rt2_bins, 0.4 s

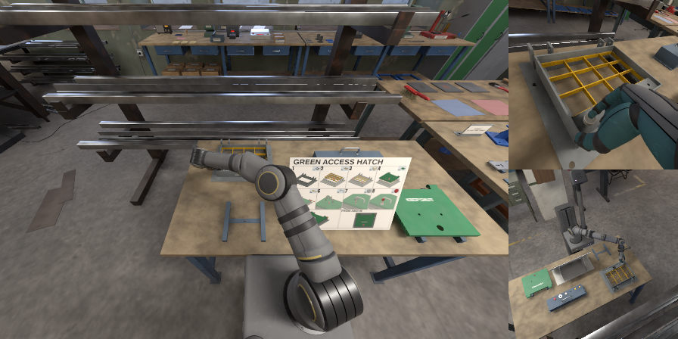R 569 331 66, 29 34 -90, 50 -85 -16, 16, tips 13 19 104, 13 60 106, 5 36 62. Base. Head 0 49. Camera 18 160 678, 66 0 -75, 0 -100 0

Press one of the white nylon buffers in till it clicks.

0 134 118 126 105 114 129 201 128 128 128 129 127 127 128 128 128 128 128 128 128 128
